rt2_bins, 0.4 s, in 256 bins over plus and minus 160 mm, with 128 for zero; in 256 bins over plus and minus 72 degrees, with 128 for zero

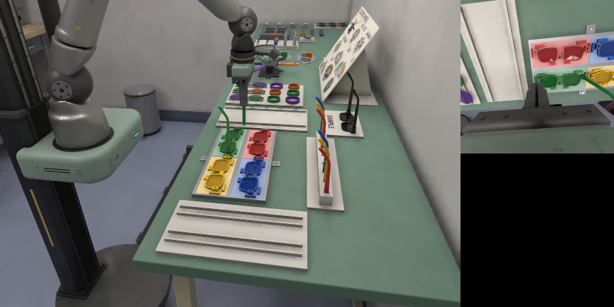R 473 165 111, 0 0 -100, 0 -100 0, 3. Camera 622 -803 522, -17 84 -51, 98 18 -3

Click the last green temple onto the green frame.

0 119 128 126 128 128 128 254
